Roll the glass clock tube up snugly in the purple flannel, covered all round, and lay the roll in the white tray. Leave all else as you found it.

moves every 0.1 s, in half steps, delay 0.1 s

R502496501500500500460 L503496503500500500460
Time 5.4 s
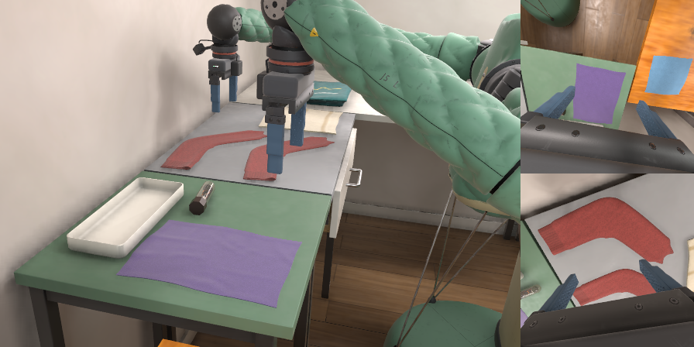C523 R478589571500600500532500595110e558551668 L512566420500600500468500405110e605566355

R503498500500498500460 L500498503500502500460
R506498500500492500460 L496500507500506500460
R508498497500484500460 L490506515500514500460
R511498494500476500469 L480510523500522500460e470500511
R512500492500468500500 L475514529500528500500e460498513
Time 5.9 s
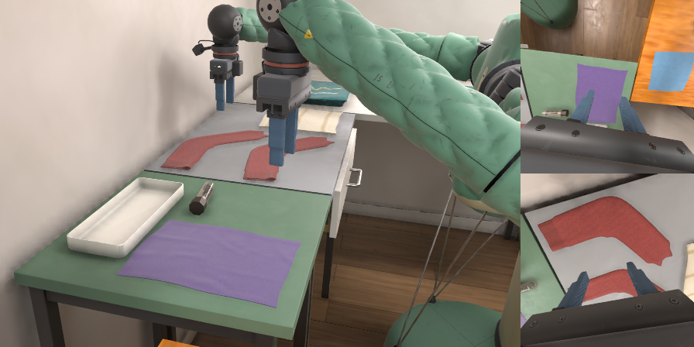C523 R479589570500600500522500598056e558551668 L509568422500600500460500409026e602566356

R512502489500462500500 L470516535499532502500e460494513
R512500489500462500500 L470518535499534502500e463488513
R514500491500462500500 L469518536500534500500e461484514
R516498490499460502500 L469518536500534500500e461480514
R515500489499460502500 L469518536502534501500e463480513
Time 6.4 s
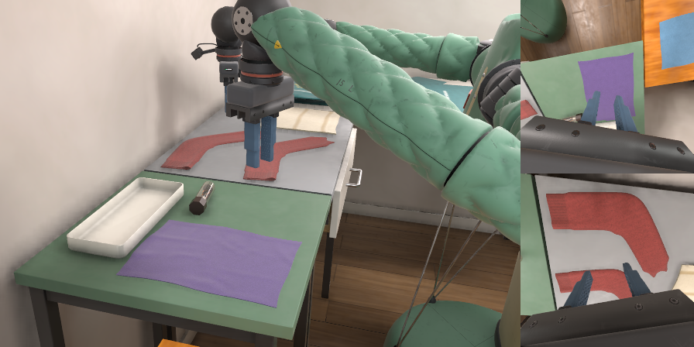C523 R482590567500600500487500599056e557553667 L500574431501600500434500425026e593563359

R514500491500462500500 L469518536502534501500
R512500489500460500500 L467518535500536500500
R512500489500460500500 L468518533499534502500
R514500491500460500500 L469518536500534503500
R516500490500460500500 L469518536502536501500
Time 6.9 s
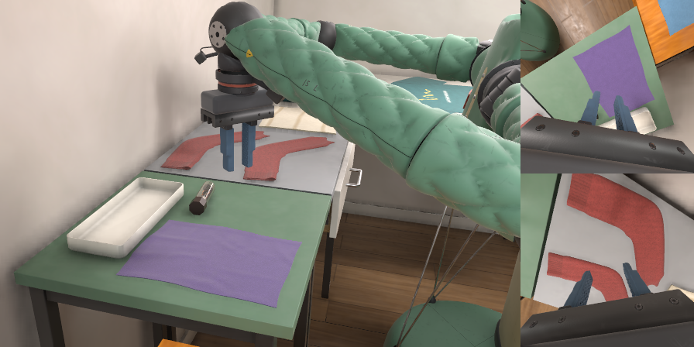C523 R485591564500600500452500588056e557554667 L491580440500600500414500449026e585558362

R515500489500462500500e494502489 L470518535500534500500
R514500491500462500500 L470516535500534500500
R514500491500460500500 L469518536500534500500e461458524
R514502491500460500500 L469520536500534500500e459454526
R513500488500460500500 L464516538500538503500e457450529
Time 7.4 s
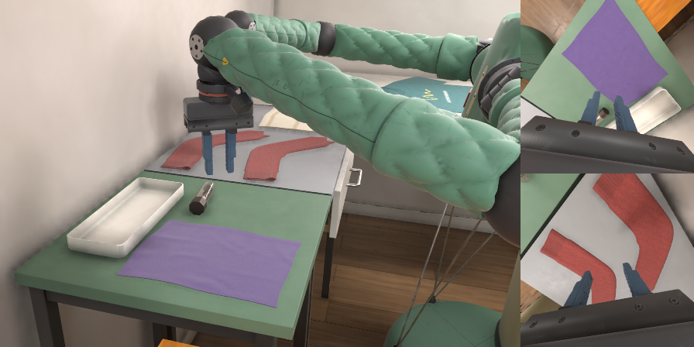C523 R488592561500600500424500565056e556555666 L483586448501600500403501476026e576551366

R515498489500460500500 L462516541500540503500e454446532
R516502490500460500500 L466522536500538500500e457452531
R514500491500460500500 L467518535500536500500e456458533
R512500489500462500500 L470516535502534501500e454466534
R514500491500464500500 L471516533502532501500
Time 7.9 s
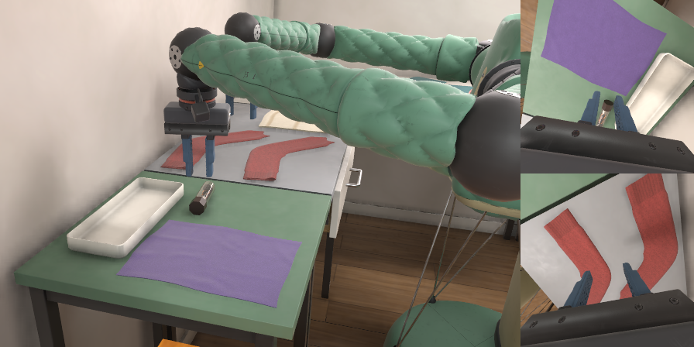C523 R491592558500600500407500538056e556555665 L473591457501600500400501507026e569542372

R514500491500466500500 L472516532499530502500
R511498494500474500500 L479512524499522502500
R507498495500482500500 L487506518502514501500
R505498497500490500500 L495500509502508501500
hold
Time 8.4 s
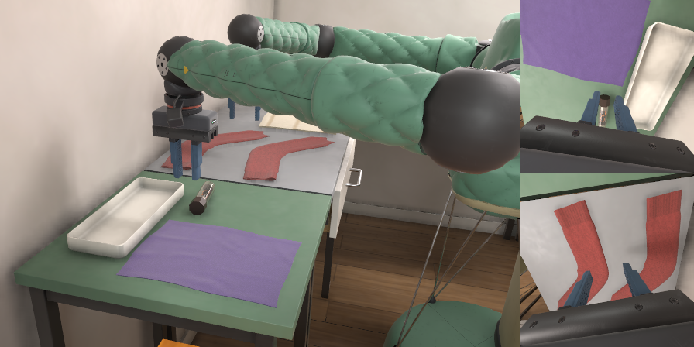C523 R493593556500600501401500514056e555556664 L467595463500600500404500528026e561536378

hold
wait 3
R503496503 L504496501
R506494502 L506494502
hold
hold
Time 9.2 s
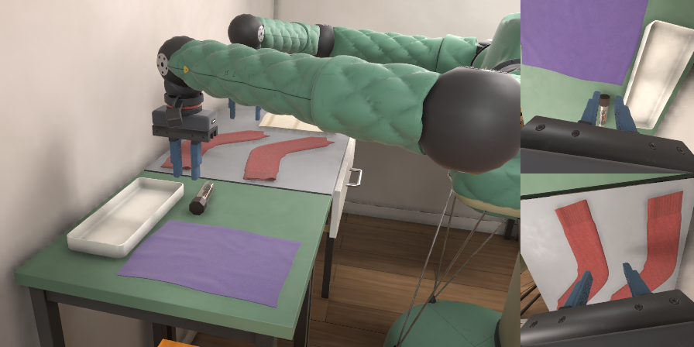C523 R493593556500600500401500513056e556556664 L467594463500600500404500528026e561536378

hold
hold
B500503500
B500510500
B500518500
L501498496 B500525500
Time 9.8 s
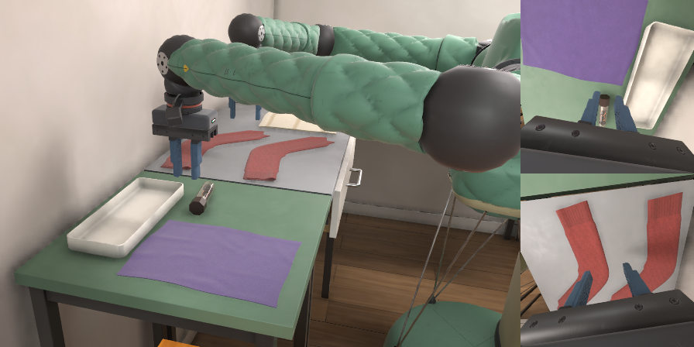C523 R493593555500600500401500514056e555556663 L467594462500600500404500528026e561536376

B500532499
B500538499
B500543500
B500547500
B500549500
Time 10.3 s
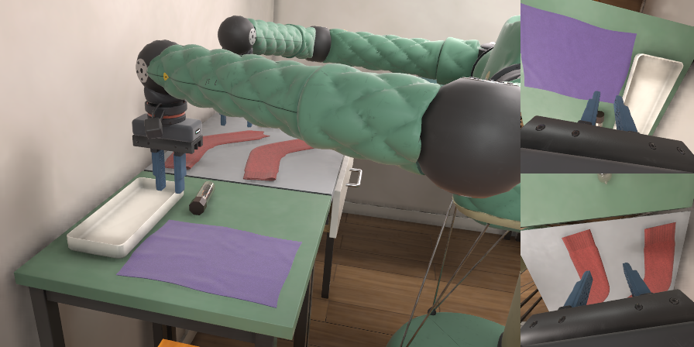C523 R486593536500600500401500514056e548556642 L460594443500600500404500529026e554536355

B500551500
B500550500
B500550500
B500547500
B500543500
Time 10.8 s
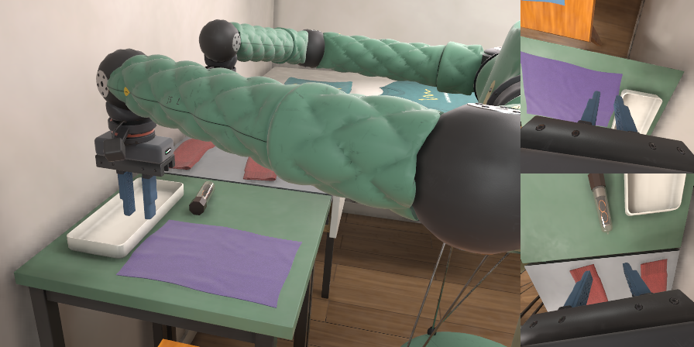C523 R478593512500600501401500514056e540556618 L452594419500600500404500529026e545536331

B500537500
B500531500
B500524500
B500517499
B500509500
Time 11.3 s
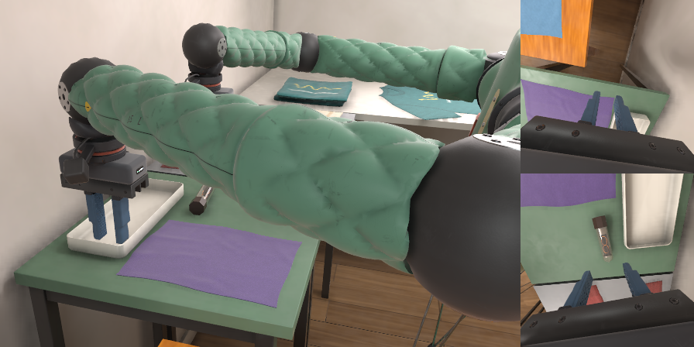C523 R473593496500600501401500514056e536556604 L447594403500600500404500529026e540536317

hold
hold
hold
hold
R501500498
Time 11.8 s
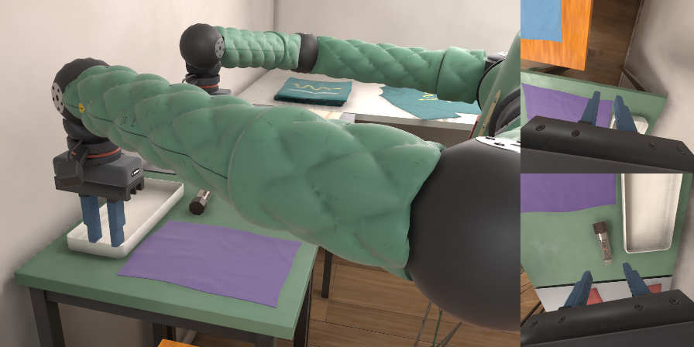C523 R472593495500600500401500514056e535556603 L446594402500600500404500529026e540536316

R503512497
R504528493
R503550487
R502564483500502500500
R500568484
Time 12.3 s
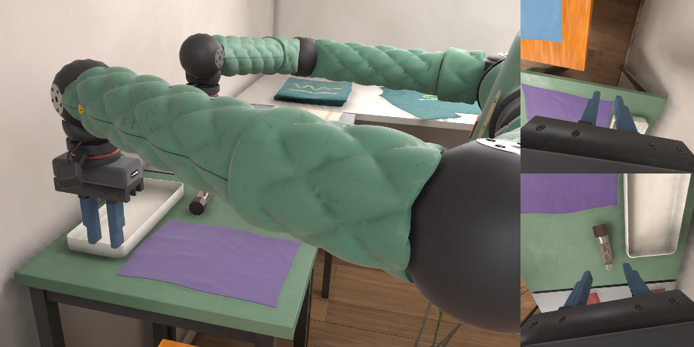C523 R472601493500600501401500514056e534562601 L446594402500600500404500529026e540536316

R501564487
R504560493e495532488
R504554495
R503540500
R502532501
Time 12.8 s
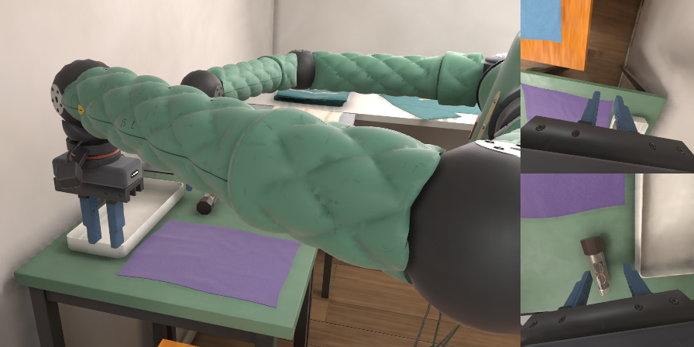C523 R472617490501600500401501515056e534569600 L446594402500600500404500529026e540536316

R502514501
hold
hold
R502494501499500502472
hold
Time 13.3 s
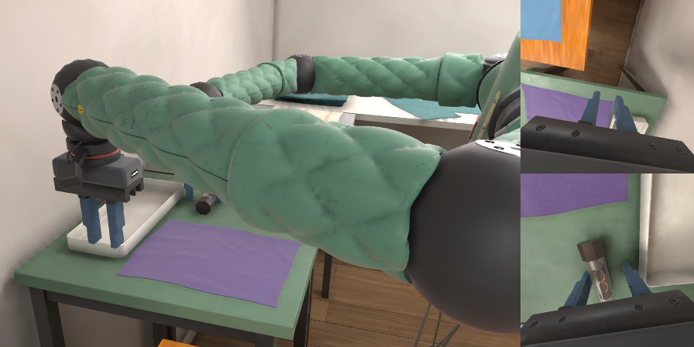C523 R472620490500600501401500515056e534571600 L446594402500600500404500529026e540536316

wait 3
R502498501500500500494
hold
hold
R503490497
R502480491500502500500
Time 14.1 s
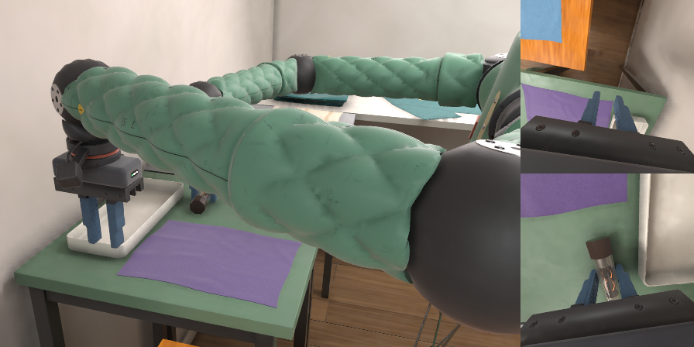C523 R472620490500600500401500515031e534571600 L446594402500600500404500529026e540536316

R503470476 L504498501
R504464459500504500500 L504502501
R505470430500506500500 L503506500
R504480410500506500500 L503510500e489490509
R504490395500508500500 L504510498e491482511
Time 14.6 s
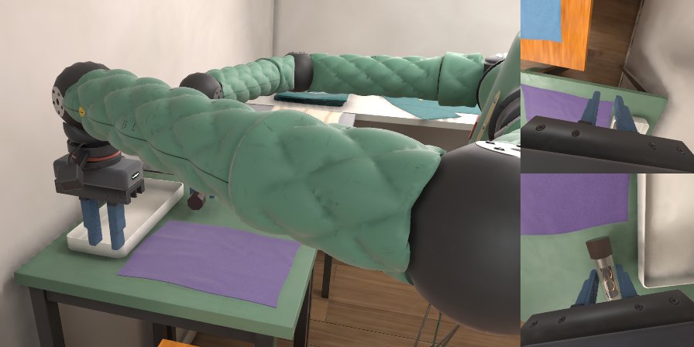C523 R472614479501600500402501518031e529568588 L447596402500600500404500529026e540536316

R505494390500510503500 L506510500e491484511
R506498386499510502500 L504510501
R505498388499510502500e473500391 L504512501
R503504399499508502500 L504512498
R504510410499506502500 L506510500
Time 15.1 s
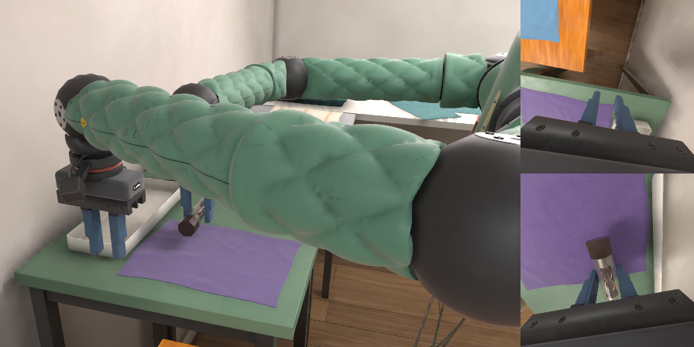C523 R473613453501600500403500526031e523567569 L447599402500600500404500529026e540535316

R504522440500504500500 L504508501
R503528469 L503506503
R503524487 L503502503
R501512498 L504500501
L503498500
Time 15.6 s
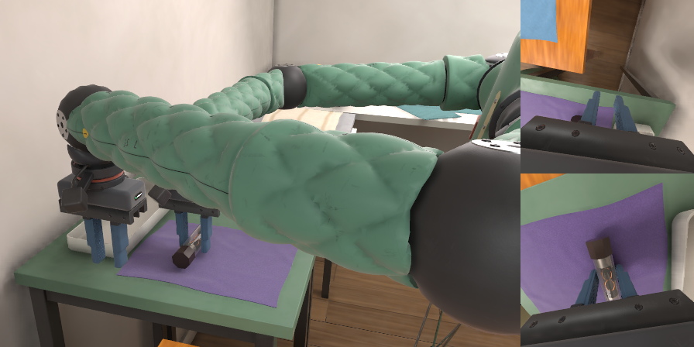C523 R473619438501600501404500529031e521570555 L447602401500600500404500529026e540535316

hold
hold
hold
R502498501500500500515
hold
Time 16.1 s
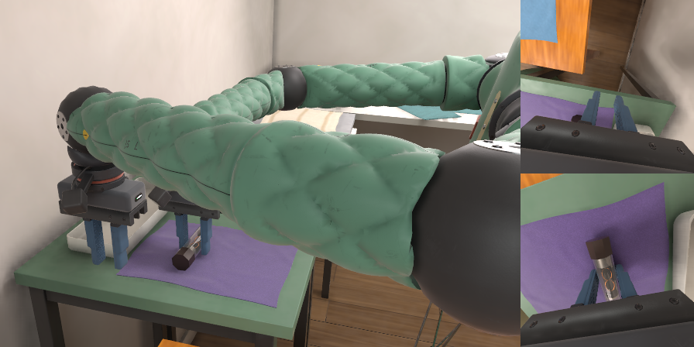C523 R473620438500600500404500529031e521570555 L447603401500600500404500529026e541536316

hold
R504496501
R504492501
R502482501
R500470503 L503496503
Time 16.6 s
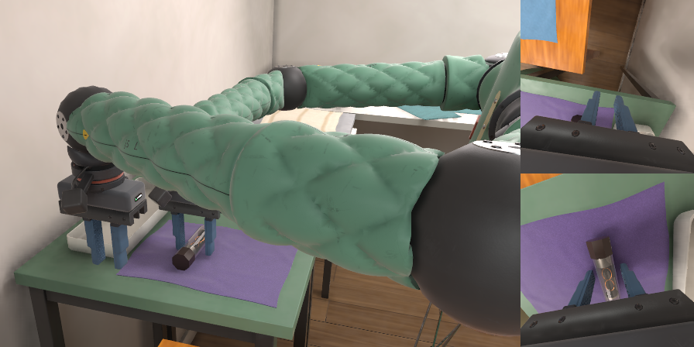C523 R473619438500600500404500529046e521570555 L447603401500600500404500529026e541536316

R498456509 L503498508
R491446519 L503502518
R475456547e501478517 L501510541
R460474574500500500480e505488536 L499516565
R450490591e507500546 L499522587e442448564
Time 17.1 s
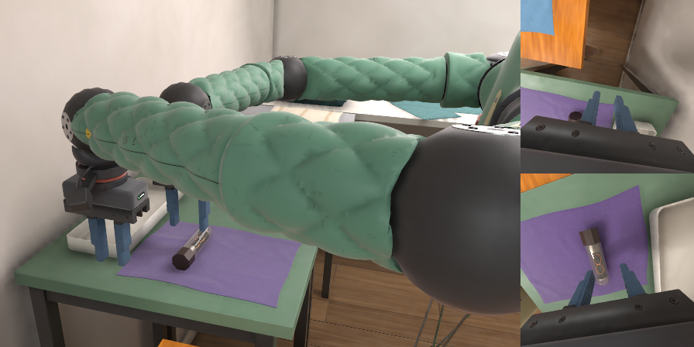C523 R468609447500600500404500529046e521564562 L447605409500600500404500529026e535531321

R448500593e509510545 L502526592
R458500572e508504533 L504514578
R473498546e504506514 L507508553
R489500522e500508500 L505504525
L503498508
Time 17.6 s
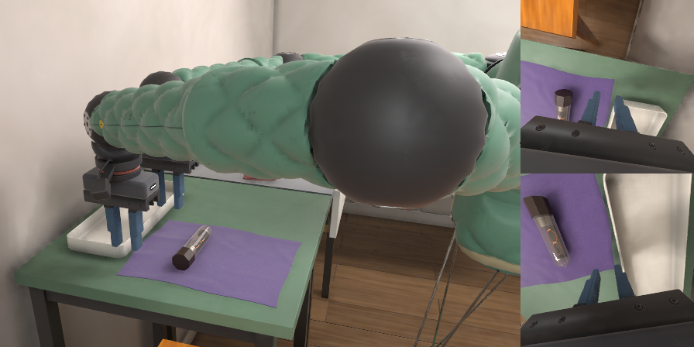C523 R458610463501600500404500529026e523564571 L447610426500600500404500529026e526523331

hold
hold
R504510501 L502510501
R507526501 L500526503
R509542502 L500540503e479498521
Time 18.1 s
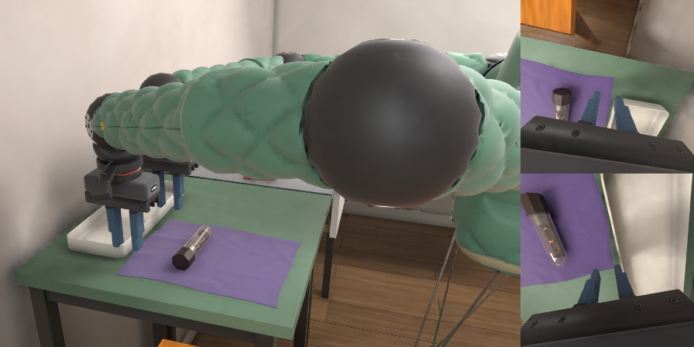C523 R458613463500600500404500529026e523566572 L447613426500600500404500529026e525524332

R509546502 L500544503e477484530
R507536501 L503534503e481488525
R506522500 L504522501
R503508500
L503500500
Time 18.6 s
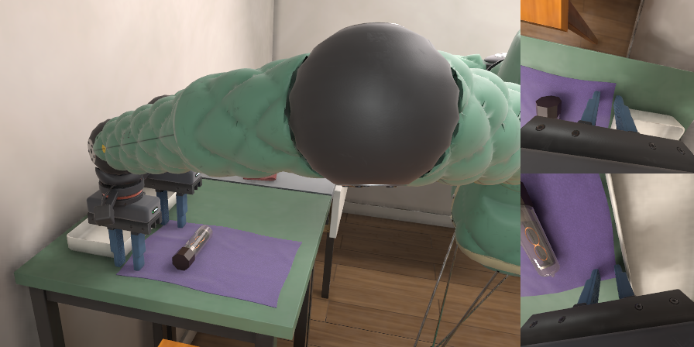C523 R459621463500600500404500529026e524570572 L447621426500600500404500529026e524522335

R502502501500500500490 L502500501500500500474
R502500501500500500490
R502500501500500500490
R502500501500500500492
R502500501500500500495
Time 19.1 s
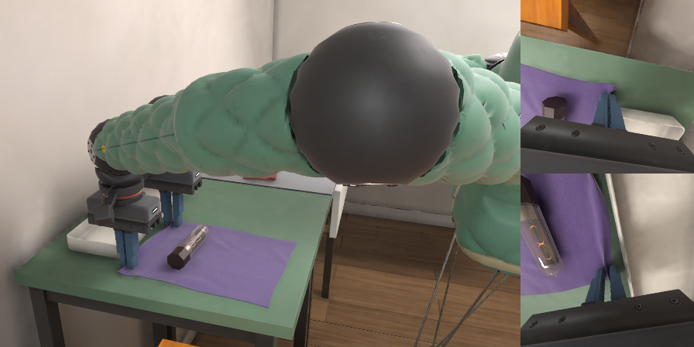C523 R459621463500600500404500529008e524570572 L447621426500600500404500529002e523522335

L503500500
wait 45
R504498501 L503498500
L503496500
hold
R502496501
hold
hold
hold
hold
hold
L501496498
hold
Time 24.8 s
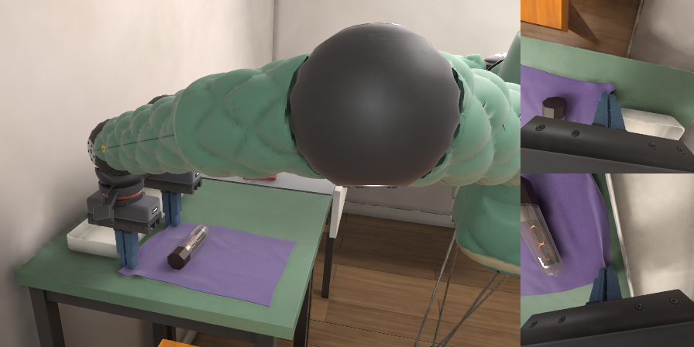C523 R459621463500600500404500529003e524570572 L447621426500600500404500529002e524522335

hold
hold
R508488499 L508488499
R515474498500500503500 L515474498500500503500
R527452494502500507500 L528452492502500507500
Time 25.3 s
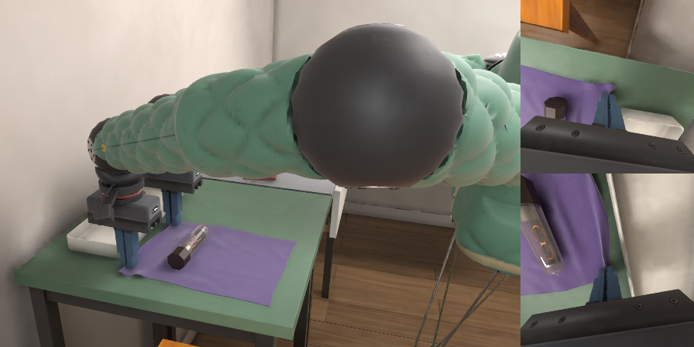C523 R460619463500600501404499529003e524569572 L448619426499600500404499529002e525522333

R538438490504500511500 L542436489502500510500
R557436483504500517500e499460502 L560436483504500517500
R572452481506500521500 L574452479506500521500
R578482478509500526500 L580482475509500526500
R576506476509500529500 L579508476509500529500
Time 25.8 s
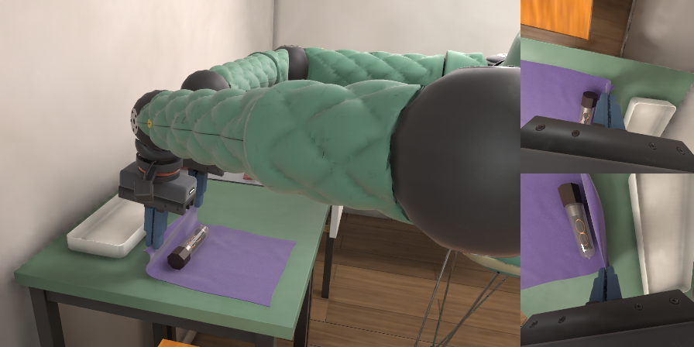C523 R475607458483598505406482528003e524559575 L463607421483598505406482528002e544530315

R568526480507500525500 L571526479507500525500
R557532486507500519500 L560532486506500521500
R538538493504500514500 L539536492505500515500
R520538496502500510500 L521538497504500511500
R508530499502500507500 L508530499
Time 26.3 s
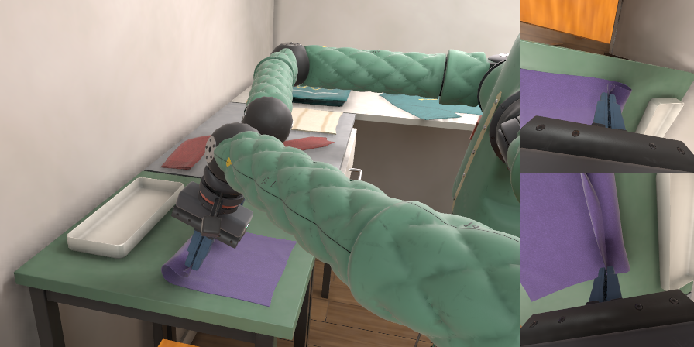C523 R487616455466594510411465527003e524560574 L476616417466593511410464527002e558552304

R504518501e496506489 L503520500499500504500
R502506501 L503506500500500503500e498506499
Le498506499
hold
hold
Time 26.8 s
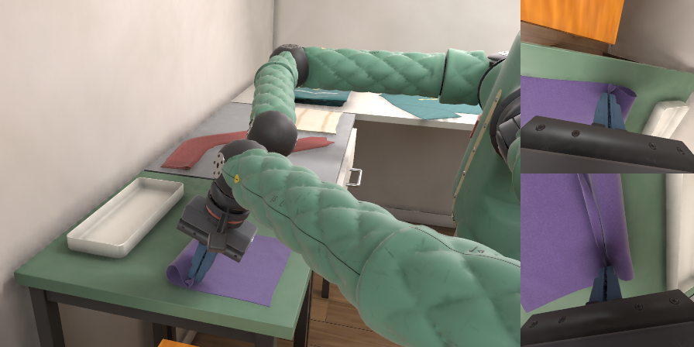C523 R487619455465593511411463527003e524560574 L476619417464593511411463527002e559554303

hold
hold
R504496501502500501513 L502496501500500500514
R504494501 L503494500
R506490500498500499500 L506488500498500499500
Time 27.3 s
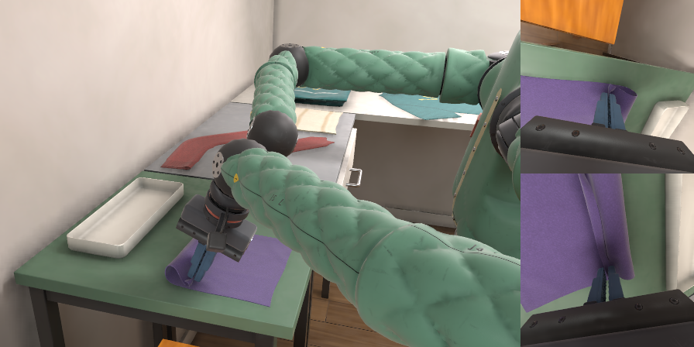C523 R488619455464593511411463527016e524560573 L476619417465593511411463527006e558554303

R510482498497500495500 L511482499498500496500
R525474495495500488500 L525474495496500489500
R543468490496500480510 L545468488493500481510
R572468478492500472500 L572468478491500471500
R594474471491500468500 L594472471489500467500
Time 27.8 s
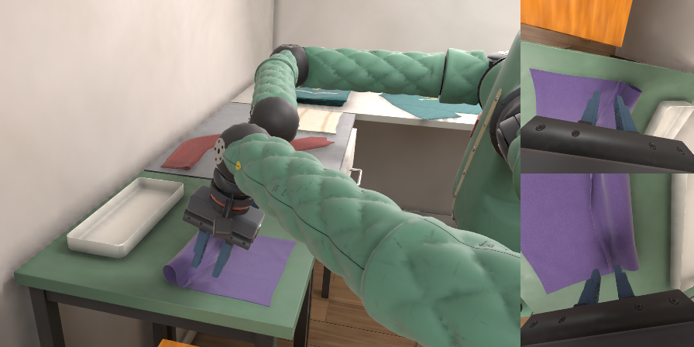C523 R496613452477597507407476528026e524561573 L485613414477597507407476528026e561555302

R599482472491500468500 L600480470491500468500
R589484474491500471500 L590484475491500471500
R567490481493500478500 L567490481493500478500
R545492488496500486500 L545492488495500485500
R520496496 L522496496
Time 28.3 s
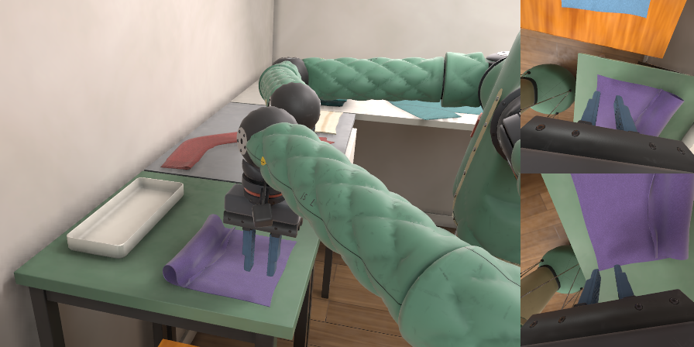C523 R515610446498600501404498529026e523568571 L504610409498600501404498529026e566563299

R508496499
hold
L503496500
hold
hold
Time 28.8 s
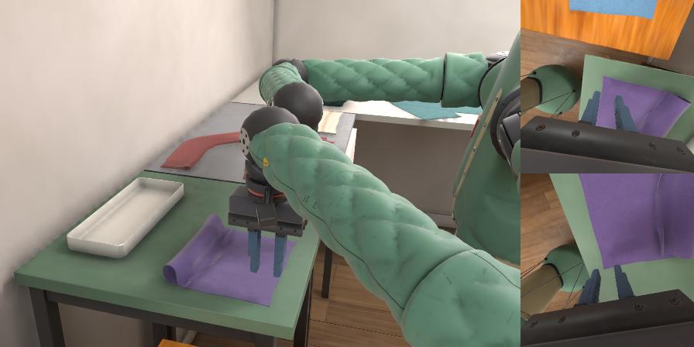C523 R516610446500600500404500529026e523569571 L505610408500600500404500529026e567564299

R501498498
hold
hold
hold
R503512500 L503512503
R503528500e500516497 L503528503
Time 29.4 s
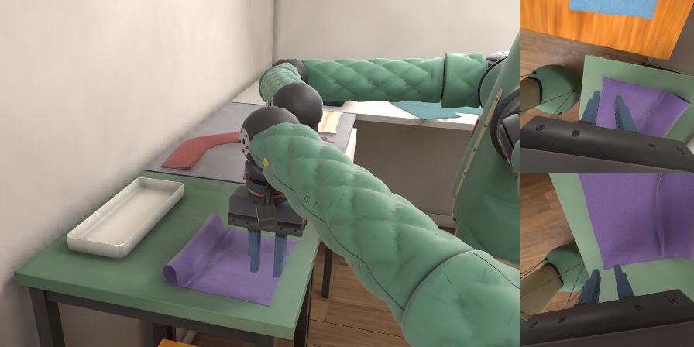C523 R516611446500600500404500529026e523569570 L505611408500600500404500529026e567564299

R502542501e501526498 L502542501
R502546501e501526498 L502544501
R504538501 L503536500
R504524501 L503524500
R503510503
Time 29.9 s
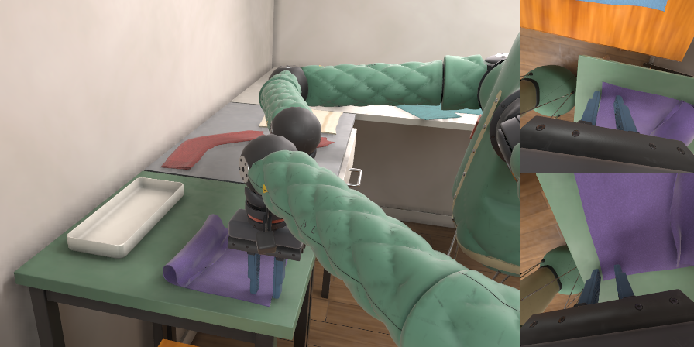C523 R517621445500600500404500529026e524574571 L505621408500600500404500529026e567566299

L503502503
R502502501498500499500
R502502501498502499474 L502502501498500499490
L503502500498500499490
L503502500500500500490
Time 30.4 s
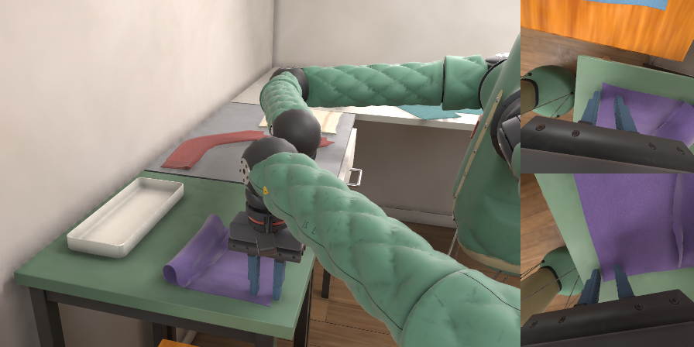C523 R516621446499600500404500529013e524574571 L505621408500600500404500529016e567565299

L503502500501500498492
L504500501501500498492
hold
hold
hold
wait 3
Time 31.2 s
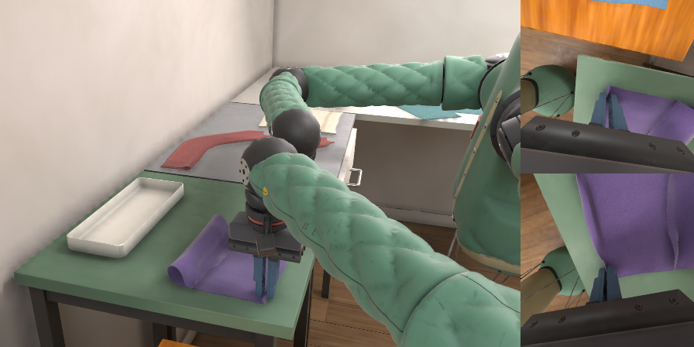C523 R516621446500600500404500529002e524574571 L505621408500600501404500529007e567566299

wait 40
R503500503
L503498500
R502498501
L503498500498500499495
hold
hold
hold
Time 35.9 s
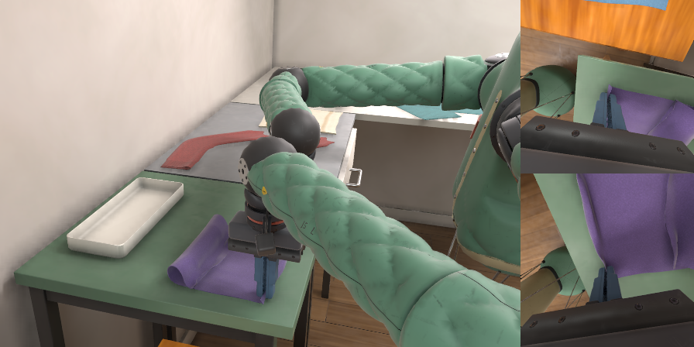C523 R516621446500600500404500529002e524574571 L505621408500600500404500529002e567566299

R504500501
hold
L502498501
hold
hold
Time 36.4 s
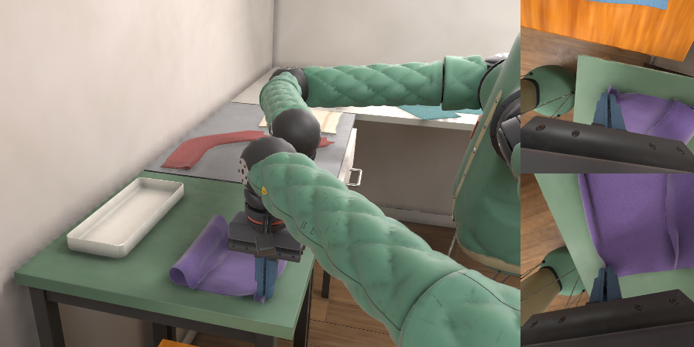C523 R516621445500600500404500529002e524574571 L505621408500600500404500529002e567566299

R496488505 L497486503
R489472506500500497500 L490472505
R478448510 L478448507498502499500
R468428512498500496500 L467428511498502496500
R457416516498500496500 L457414516500500494500
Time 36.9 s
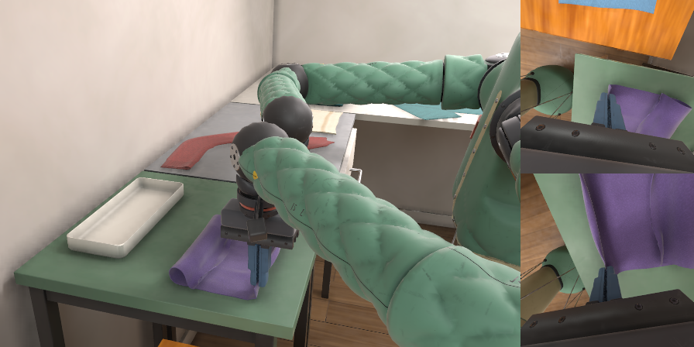C523 R512611447502600499404502529002e524570572 L500612410502600499404502529002e562557301

R449418519500500494500 L449416519498500493500
R439428521498500493500 L439426521498500493500
R429438523497500492500 L429438523497500492500e440396551
R420454525496500489500e498476496 L420454525497500492500e433404561
R415470527496500489500e500452497 L414468529496500489500e428416567
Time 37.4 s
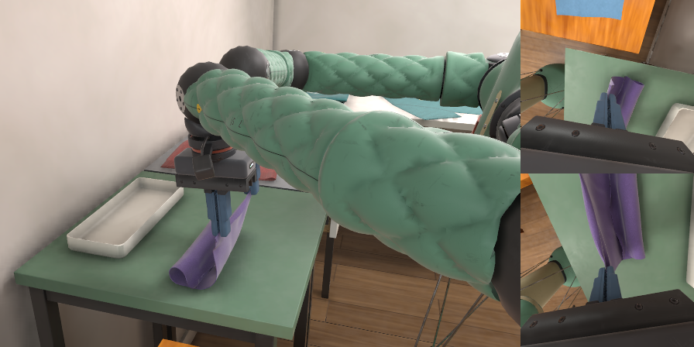C523 R496595452508600497405509529002e524563573 L485595414509600497405509529002e551536309

R414488529496500489500e498464493 L414488529496500489500e424426575
R413504530496500489500e496498486 L414504529495500488500e421438582
R418524527495500488500e493526475 L418522527495500488500
R422538525495500485500 L422538525496500486500
R436552521495500485500 L438552520495500485500
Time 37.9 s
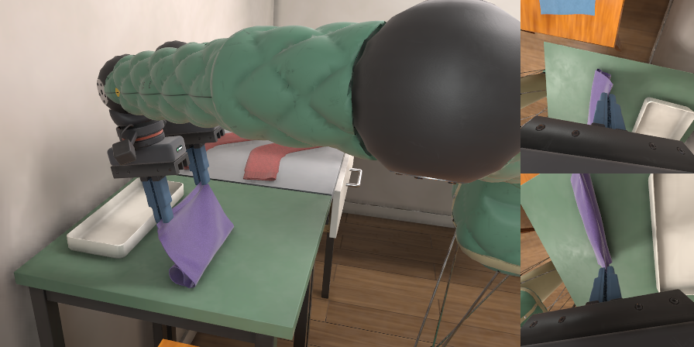C523 R471598459522597493407523528002e523560571 L460598422522597493407523528002e529516332

R452562516496500486500 L452560516495500485500
R470560511496500489500 L467560511496500489500
R482554508497500492500 L481554507497500492500
R492536503497500495500 L492536503498500496500
R497520503 L497520503500500497500
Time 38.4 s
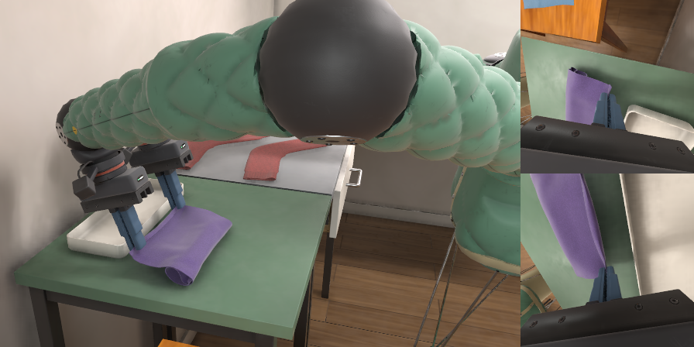C523 R462612462532594490410534527002e523571567 L451612425532594490410533527002e517517344

R502506501 L502506501
L503500500
hold
hold
hold
